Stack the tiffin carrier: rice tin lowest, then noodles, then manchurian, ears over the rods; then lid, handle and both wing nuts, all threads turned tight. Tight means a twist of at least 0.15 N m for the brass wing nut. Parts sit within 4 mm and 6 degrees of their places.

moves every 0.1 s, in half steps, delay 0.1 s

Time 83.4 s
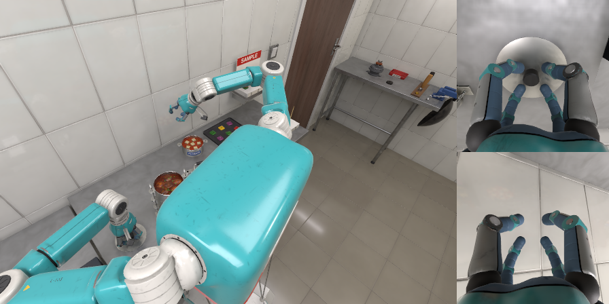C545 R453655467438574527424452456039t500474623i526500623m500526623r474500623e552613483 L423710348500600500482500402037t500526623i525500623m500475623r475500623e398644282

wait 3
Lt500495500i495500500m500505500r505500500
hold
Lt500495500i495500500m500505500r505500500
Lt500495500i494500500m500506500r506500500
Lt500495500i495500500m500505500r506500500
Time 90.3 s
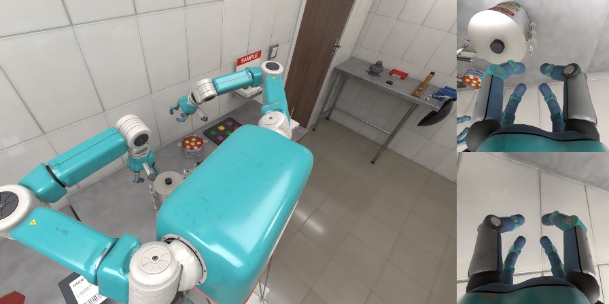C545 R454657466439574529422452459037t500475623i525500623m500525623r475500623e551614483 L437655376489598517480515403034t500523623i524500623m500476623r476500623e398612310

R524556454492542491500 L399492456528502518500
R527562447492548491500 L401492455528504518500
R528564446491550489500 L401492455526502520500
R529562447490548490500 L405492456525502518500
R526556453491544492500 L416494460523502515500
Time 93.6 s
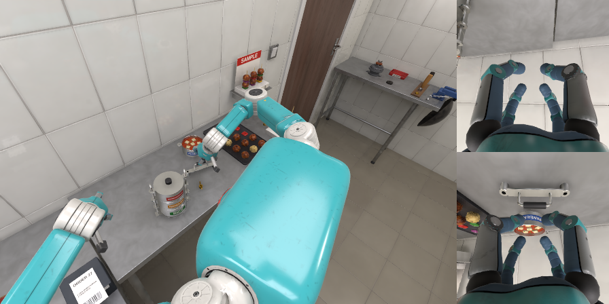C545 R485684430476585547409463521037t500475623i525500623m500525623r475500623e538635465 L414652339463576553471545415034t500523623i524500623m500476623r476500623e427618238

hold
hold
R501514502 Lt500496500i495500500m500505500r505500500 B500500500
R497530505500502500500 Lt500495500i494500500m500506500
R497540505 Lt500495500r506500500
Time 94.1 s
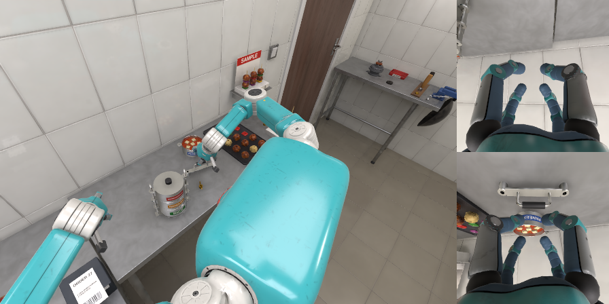C545 R484685430476585547409463521037t500475623i525500623m500525623r475500623e538636465 L414652339463576553472545415032t500523623i523500624m500477623r477500623e427618238

R498542507500502500500 Lt500499500i497500499m500503499r503500499
R496540511 Lt500495498i492500497m500508497r508500497
R494536515500502500500 Lt500498500i497500499m500503499r503500499
R493528514 Lt500495498i493500497m500507497r507500497
R496520511 Lt500494497i490500496m500509496r509500496
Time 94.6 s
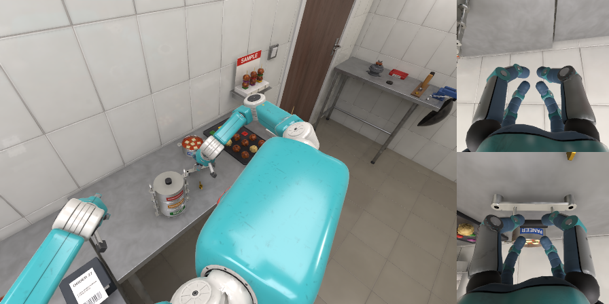C545 R482697433477585547410463522037t500475623i525500623m500525623r475500623e540642464 L414652339463577553472545415017t500516622i515500622m500485622r485500622e427618238

Lt500501501i502500502m500498502r498500502
R501500502 Li505500503m500495503r495500503
Li507500503
hold
Rt500504500i496500500m500496500r504500500
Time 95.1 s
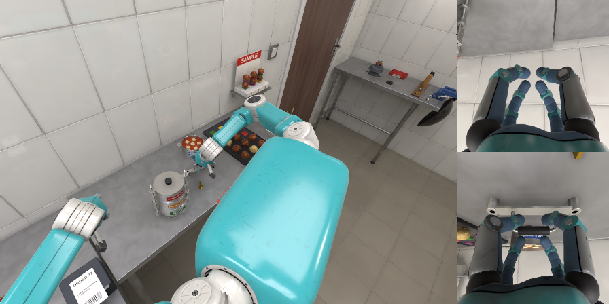C545 R481700435477585547410463522037t500475623i525500623m500525623r475500623e540643464 L414652339463577553472545415018t500516623i515500623m500485623r485500623e427618238

Rt500505500i495500500 Lm500499500
Rt500505500i495500500m500495500r505500500
Rt500505500i495500500m500495500r505500500
Rt500505500i495500500m500495500r505500500
Rt500505500i495500500m500495500r505500500
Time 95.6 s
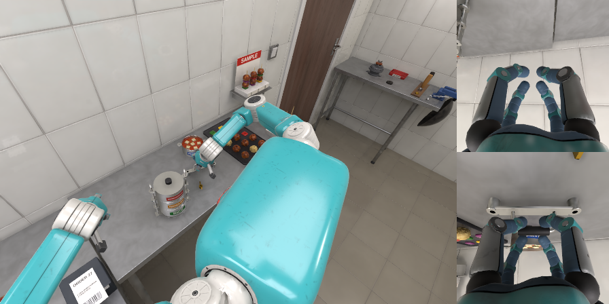C545 R481700435477585547410463523027t500480623i521500623m500520623r480500623e540643464 L414652339463577553472545415019t500517623i516500623m500484623r484500623e427618238

Rt500501500i495500500m500495500r505500500
Rt500502499i498500499m500498499r502500499
Rt500505497i494500497m500494497r506500497
Rt500509496i490500495m500490495r510500495
R502494499
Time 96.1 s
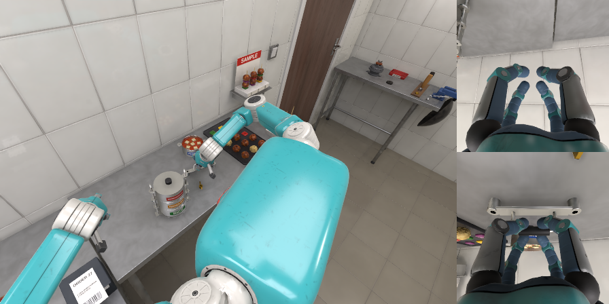C545 R481700435477585547410463523021t500483623i517500623m500517623r483500623e540643464 L414652339463577553472545415020t500517623i516500623m500484623r484500623e427618238

R502482499
R502466499t500507497
R502450499
R502436496e495462507
R504420489e489450506
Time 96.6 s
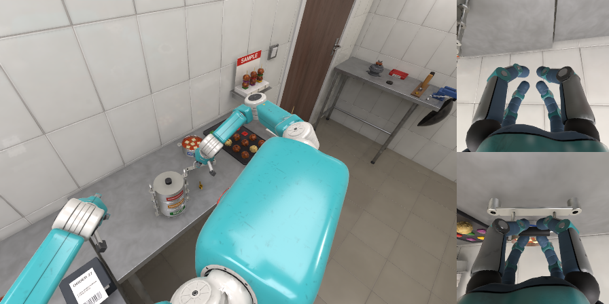C545 R481694435477585547410463523019t500484623i516500623m500517623r483500623e540640465 L414652339463577553472545415020t500517623i516500623m500484623r484500623e427618238

R505410478500498500500e480424504
R510404468500496500500e475400497
R511398460500496500500e476384489
R511398457e478382482
R508402460500496500500e484392474
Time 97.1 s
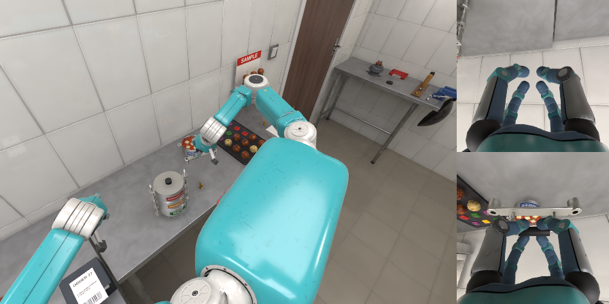C545 R483670428475585546409463520019t500484623i516500623m500516623r483500623e535617464 L414652339463576553472545415020t500517623i516500623m500484623r484500623e427618238

R482408468500492500500e486410473
R456424474500490500500
R439448457500490500500
R436476434500492500500e426486447
R440492414500494500500e420472431
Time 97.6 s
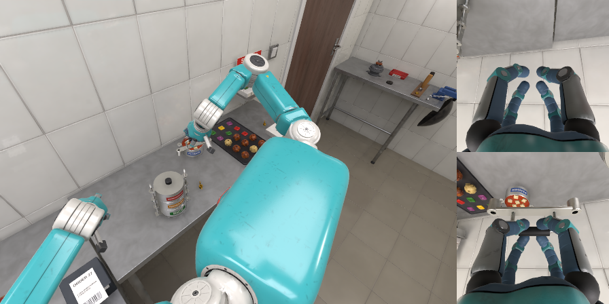C545 R476649418472585544408463514019t500484623i516500623m500516623r483500623e528597456 L414652339463577553472545415020t500517623i516500623m500484623r484500623e427618238

R451496406500496500500e424472423
R458498408501496502500e429488423
R460500414e438500427
R465498425498498501500e451502437
R472496438
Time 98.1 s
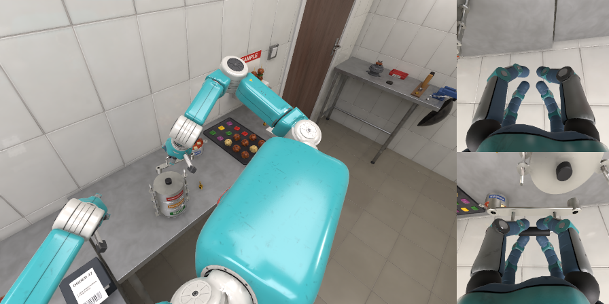C545 R462648394471585544408463510019t500484623i516500623m500516623r483500623e508593436 L414652339463577553472545415020t500517623i516500623m500484623r484500623e427618238

R480496454500498500500
R486498467
R493498482
R499496493500498503500
hold
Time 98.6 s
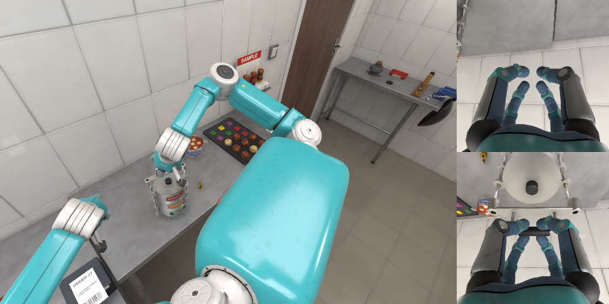C545 R457649383471585543407463509019t500484623i516500623m500516623r483500623e501593425 L414652339463577553472545415020t500517623i516500623m500484623r484500623e427618238

R503496500
hold
hold
R501498502
hold
hold
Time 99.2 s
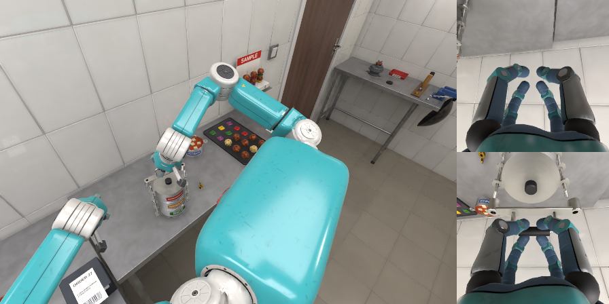C545 R457649383469585543408462509019t500484623i516500623m500516623r483500623e501593426 L414652339463577553472545415020t500517623i516500623m500484623r484500623e427618238

hold
R504500505497500497500
R505504512496502495500
R503508510
R503508503
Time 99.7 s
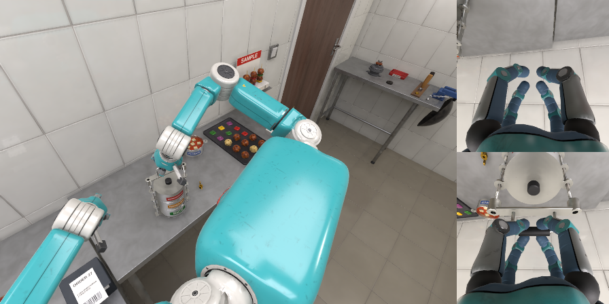C545 R457650384472586542407465510019t500484623i516500623m500516623r483500623e502594427 L414652339463577553472545415020t500517623i516500623m500484623r484500623e427618238

R502508499
R502510499
R502514499
R503518497
R503520497
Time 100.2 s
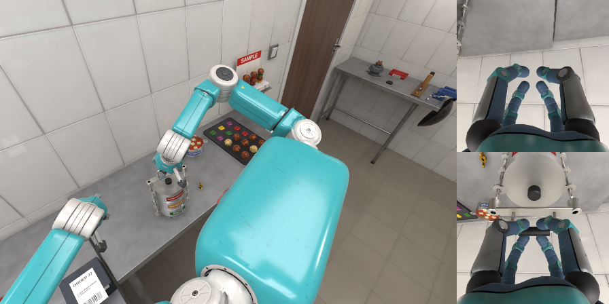C545 R457654385472586542407465510019t500484623i516500623m500516623r483500623e501596428 L414652339463577553472545415020t500517623i516500623m500484623r484500623e427618238

R502522499
R503520500
R503516500
R502510499
R502506499
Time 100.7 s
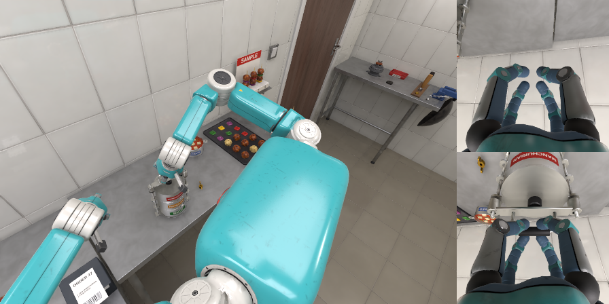C545 R457660385472586542407465510019t500484623i516500623m500516623r483500623e500600428 L414652339463577553472545415020t500517623i516500623m500484623r484500623e427618238

R502502499
Ri491499496r509499496
hold
Ri491499496r509499496
Rt500505498i493499497m500493497r507499497
